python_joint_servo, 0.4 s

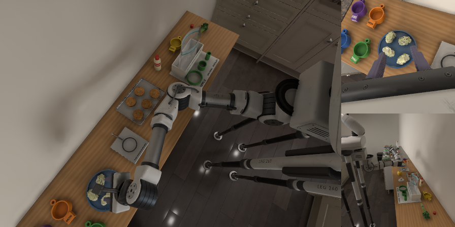R joints -10 84 -74 94 -134 92 67, 682 507 1073, 58 31 -75, 47 -88 1, 55. Torso joints 688. Base. Camera 527 347 1700, 10 -30 -95, -91 -41 3
arm.servo_j([-0.167, 1.472, -1.289, 1.637, -2.342, 1.611, 1.167])
arm.gripper.move(0.055)
torso.move(0.688)
base.move(0.000, 0.000, 0.000)

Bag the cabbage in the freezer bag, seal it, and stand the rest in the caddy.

arm.servo_j([-0.236, 1.452, -1.317, 1.556, -2.358, 1.592, 1.193])
